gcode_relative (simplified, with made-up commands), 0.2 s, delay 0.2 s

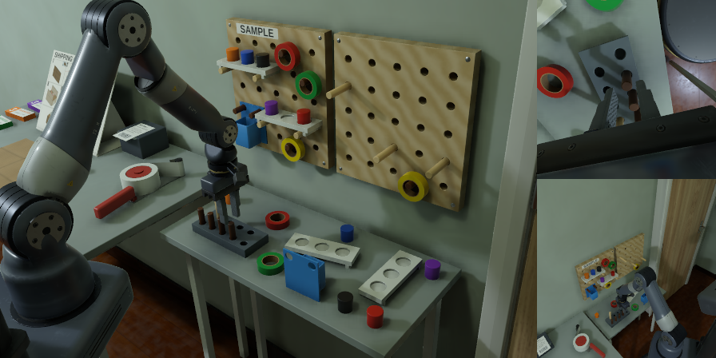R 436 -233 91, 0 0 -100, -85 52 0, 29. Camera -618 -588 793, 85 20 -48, 19 -98 -8

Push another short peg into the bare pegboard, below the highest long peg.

G91 G1 X-0.2 Y0.5 Z-16.3
